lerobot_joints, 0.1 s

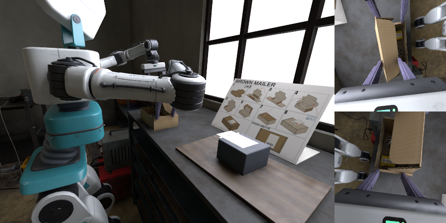R joints 84 39 -77 107 96 -81 -21, 436 -64 80, 2 36 -93, 100 -3 0, 80. L joints 107 27 -84 96 101 -99 -21, 459 93 177, 11 0 -99, -99 3 -11, 56. Torso joints 341. Base. Camera 68 -731 324, 48 83 -28, 87 -49 1
{"right_j1.pos": 84.2, "right_j2.pos": 39.2, "right_j3.pos": -76.5, "right_j4.pos": 107.2, "right_j5.pos": 96.0, "right_j6.pos": -80.7, "right_j7.pos": -20.8, "right_grip.pos": 63, "left_j1.pos": 106.8, "left_j2.pos": 27.2, "left_j3.pos": -84.5, "left_j4.pos": 96.2, "left_j5.pos": 100.9, "left_j6.pos": -99.1, "left_j7.pos": -21.2, "left_grip.pos": 44, "t1.pos": 341.3, "forward.pos": 0.0, "left.pos": 0.0, "turn_left.pos": 0.0}

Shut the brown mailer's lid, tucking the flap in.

{"right_j1.pos": 83.8, "right_j2.pos": 38.8, "right_j3.pos": -77.6, "right_j4.pos": 107.1, "right_j5.pos": 94.9, "right_j6.pos": -80.9, "right_j7.pos": -20.5, "right_grip.pos": 63, "left_j1.pos": 105.4, "left_j2.pos": 30.1, "left_j3.pos": -85.2, "left_j4.pos": 105.5, "left_j5.pos": 97.7, "left_j6.pos": -95.9, "left_j7.pos": -15.5, "left_grip.pos": 43, "t1.pos": 340.4, "forward.pos": 0.1, "left.pos": 0.0, "turn_left.pos": 0.0}
